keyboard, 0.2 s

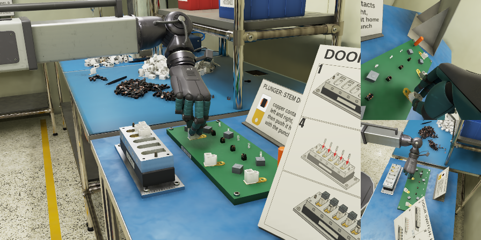R 18 308 812, -13 99 -6, 40 -1 -91, 10, tips 16 36 121, 24 61 122, 7 60 122, -8 30 72, -17 30 63. Base. Camera 368, -1 34 94, 100 4 0

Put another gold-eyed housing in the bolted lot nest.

> a8 r14 s5 k1 q17 l1 x10 ring 0 -1 -3
